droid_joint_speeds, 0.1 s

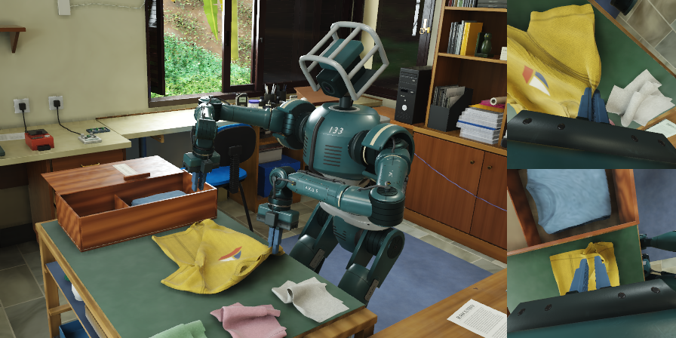R joints 99 40 -95 101 90 -101 -29, 463 -208 171, 1 -22 -97, -100 1 -2, 13. L joints 80 41 -86 117 73 -92 96, 418 145 88, 16 6 -99, -35 94 1, 3. Torso joints 347. Base. Camera 1235 1148 764, -56 -76 -32, -81 58 3

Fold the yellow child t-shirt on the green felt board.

[-0.25, 0.01, -0.26, 0.05, -0.35, 0.25, 0.08, 0.94, 0.11, -0.01, 0.09, 0.04, 0.14, -0.13, 0.00, 0.98, 0.005, 0.000, 0.000, 0.00]
